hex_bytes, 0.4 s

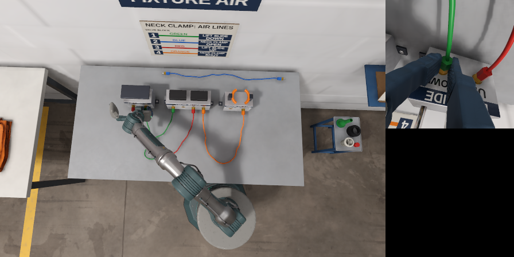R -263 1254 320, 2 87 49, -100 0 3, 15. Base. Camera 1310, 0 99 17, 100 0 0

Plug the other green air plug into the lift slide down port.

807807808800800800FFF800800800
